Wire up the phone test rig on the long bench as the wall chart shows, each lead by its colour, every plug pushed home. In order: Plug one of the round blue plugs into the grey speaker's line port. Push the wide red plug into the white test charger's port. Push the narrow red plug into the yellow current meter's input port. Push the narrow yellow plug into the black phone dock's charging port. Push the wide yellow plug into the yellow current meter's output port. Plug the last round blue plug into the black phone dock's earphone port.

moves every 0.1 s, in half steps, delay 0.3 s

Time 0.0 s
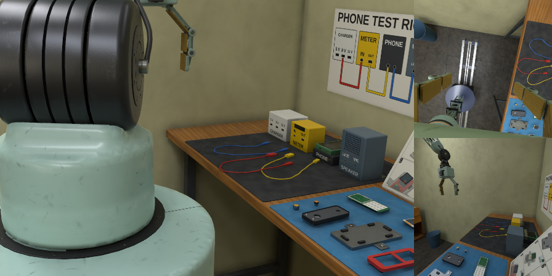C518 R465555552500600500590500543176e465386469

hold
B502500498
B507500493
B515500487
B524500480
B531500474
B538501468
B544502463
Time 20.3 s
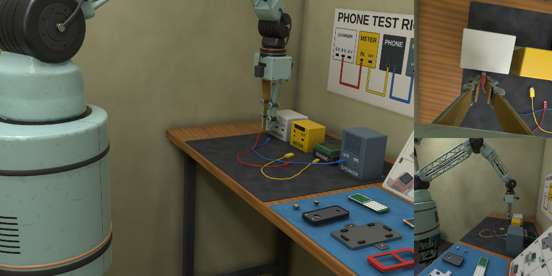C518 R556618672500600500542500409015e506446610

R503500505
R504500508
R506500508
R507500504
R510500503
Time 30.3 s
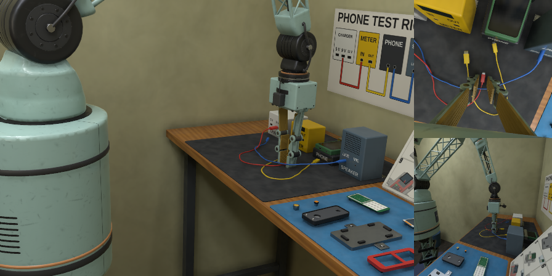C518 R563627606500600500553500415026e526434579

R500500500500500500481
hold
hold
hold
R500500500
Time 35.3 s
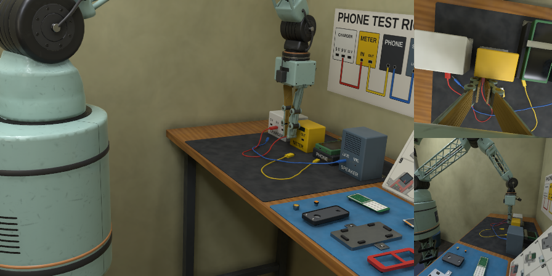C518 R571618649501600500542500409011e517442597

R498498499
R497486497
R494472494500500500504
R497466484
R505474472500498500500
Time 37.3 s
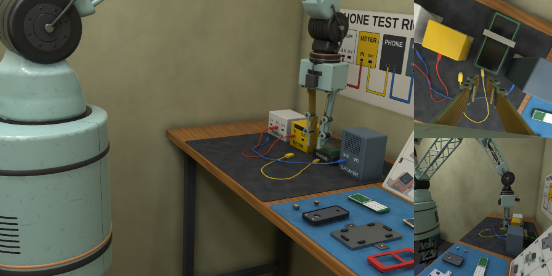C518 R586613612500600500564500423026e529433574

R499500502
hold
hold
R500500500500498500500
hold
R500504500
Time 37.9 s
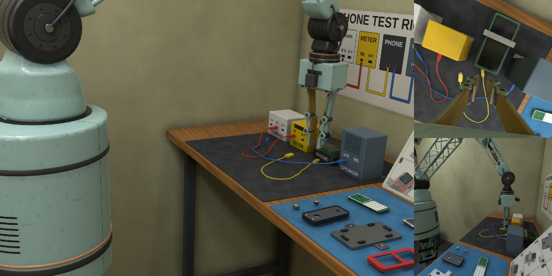C518 R586613612500600500564500423026e529433574

R500514500
R500530500
R500544500
R500552500500498500500
R498544499
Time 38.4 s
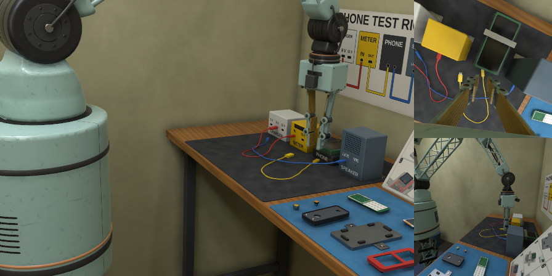C518 R586614612500600500565500424026e529434574

R498530499
R500514500
R502508501
hold
hold
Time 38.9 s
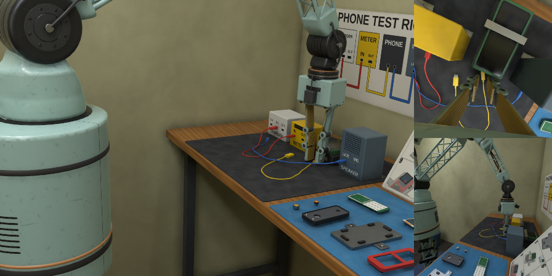C518 R586626612500600500565500424026e533442577

hold
R500502500500500500490
R500502500500500500490
R500502500500500500490
R500500500500500500480
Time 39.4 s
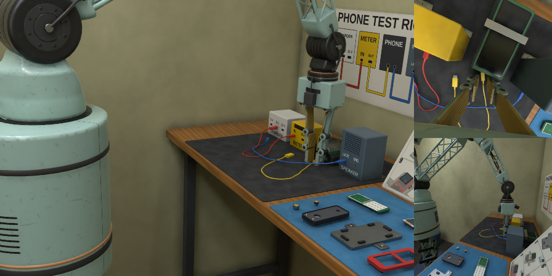C518 R586627612500600500565500424026e533443577

hold
R500500500
hold
hold
hold
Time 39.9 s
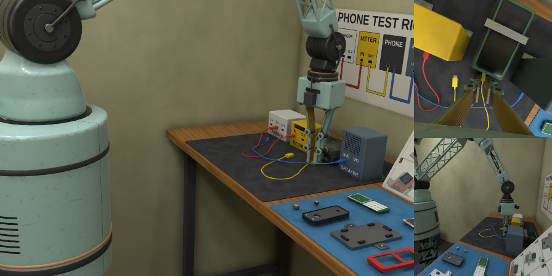C518 R586627612500600500565500424011e533443577

hold
R493494502500504500500
R486488504500510500500
R484480505500518500500
R485478508500526500500
R489476507499528502500
R494476505499526502500
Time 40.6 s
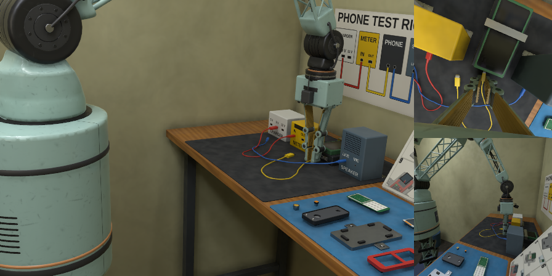C518 R584625613500600500561500421011e532441578

R497478503499518502500
R499484502499508502500
R502490501
R500496500500502500500
R500498500
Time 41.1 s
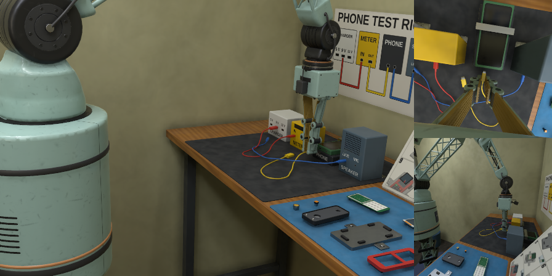C518 R582619614500600500543500410011e529436577

R500500500
hold
hold
R501500503
R505500506
R506500506
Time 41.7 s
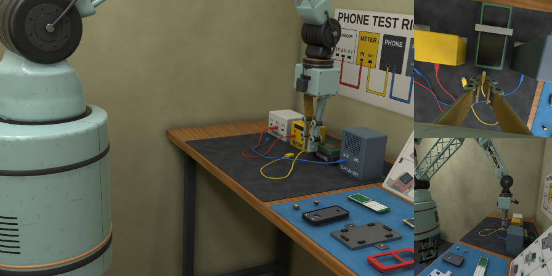C518 R582618614500600500542500409011e528435577

R507500504
R509500505
R509500505501500498500
R509500505
R509500505
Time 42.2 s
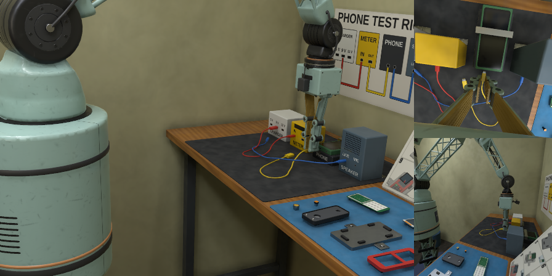C518 R583618615500600500542500409011e529436577

R511500505
R513500506
R515500507503500497500
R517500507
R515500507501500496500
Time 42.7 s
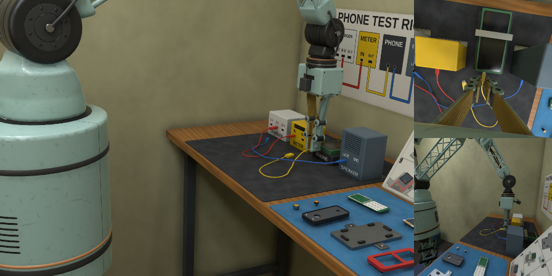C518 R585618616500600500542500409011e529437578

hold
hold
R506500502503500497500
R500500500503500499514
R498500499500500500511
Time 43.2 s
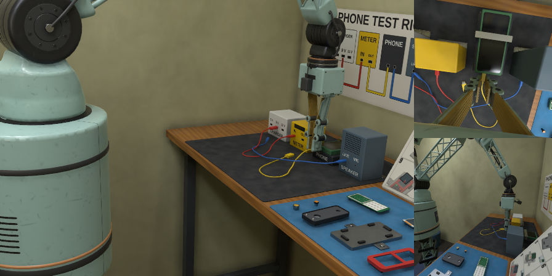C518 R586618617500600499542499409011e529438578

hold
hold
hold
hold
R500498500
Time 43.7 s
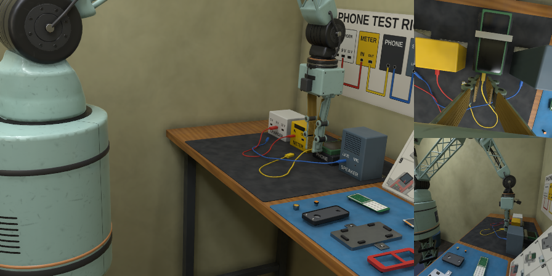C518 R585618616500600500542500409022e529437577

R498488499
R492478498500500500508
R485474502500498500500
R479480506500496500500
R471488512497488501500
R463496518497480501500
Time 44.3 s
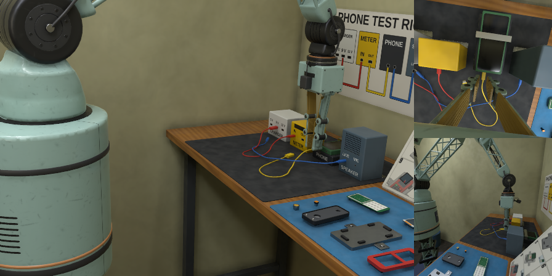C518 R585615616500600500542500409023e528435577

R455502524499472502500
R450506524500468500500
R456504522500472500500
R462504520499480502500
R477502512501490503500
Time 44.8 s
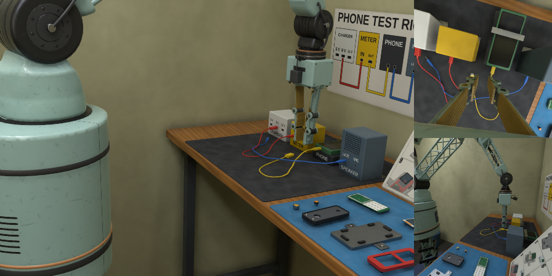C518 R576613620500600500555500416030e522431580

R489502507
hold
hold
hold
R500514500500500500500
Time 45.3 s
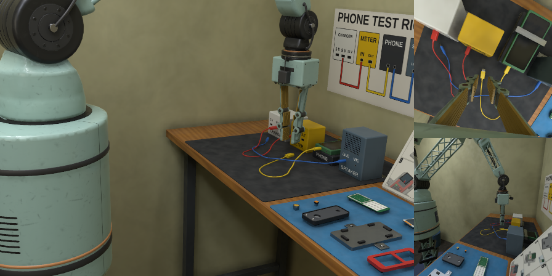C518 R567614625501600500567500426030e518430584

R500530500
R500546500
R500550500
R500542500
R500530500
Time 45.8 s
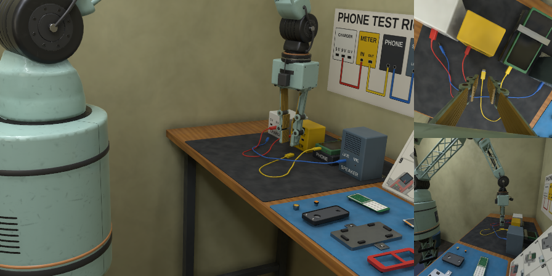C518 R567617625500600500567500426030e520432585

R500514500
R500508500
hold
hold
hold
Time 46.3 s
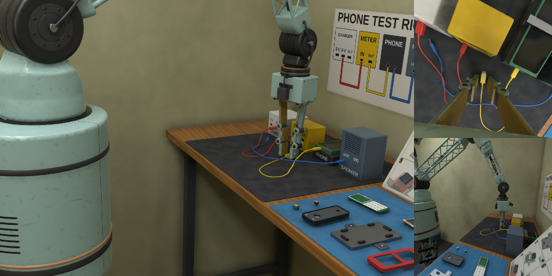C518 R567626625500600500567500426030e523439588

R500502500500500500490
R500502500500500500490
R500502500500500500490
hold
R500500500500500500479
hold
